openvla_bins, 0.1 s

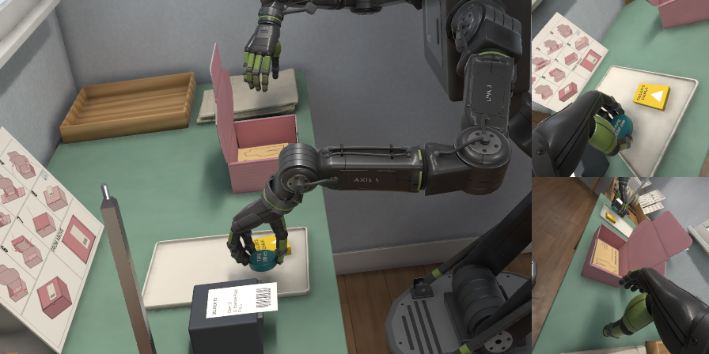R 8 -247 1974, 3 90 43, -34 41 -85, 83, tips 15 -2 125, 21 96 126, 4 95 125, -13 96 122, -27 96 106. L -2 141 1404, 14 89 43, 85 11 -51, 42, tips 16 -19 124, 21 -75 125, 3 -78 126, -13 -72 122, -27 -73 109. Base. Camera 1598, -14 -88 -46

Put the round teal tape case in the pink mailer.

128 128 128 128 128 128 219 128 128 128 128 128 128 128 128 128 128 128 128 128 128 128 126 114 121 128 128 128 73 128 127 127 128 130 127 128 130 127 128 129 128 128 130 128 128 128 128
